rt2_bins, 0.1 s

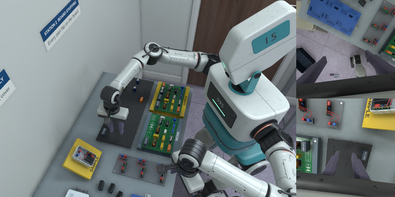R 578 -149 63, -1 0 -100, 82 -57 -1, 39. L 436 251 190, 0 0 -100, 0 -100 0, 128. Base. Camera 659 508 1040, -23 -62 -75, -94 34 0

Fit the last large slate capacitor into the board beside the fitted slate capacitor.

0 141 118 127 128 128 128 177 128 128 128 128 128 128 0 128 128 128
